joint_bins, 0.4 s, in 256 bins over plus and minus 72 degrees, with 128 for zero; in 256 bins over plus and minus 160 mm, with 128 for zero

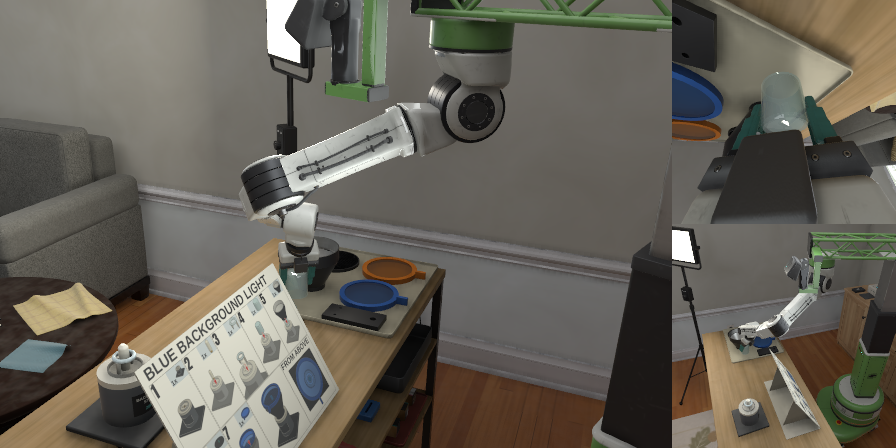R joints -52 70 118 90 -58 -39 159, 811 -34 878, 36 -24 -90, 55 83 0, 58. Torso joints 596. Base. Camera -285 984 1608, 64 -68 -36, -72 -69 1

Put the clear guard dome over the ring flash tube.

128 130 127 130 127 127 127 131 128 128 128 128
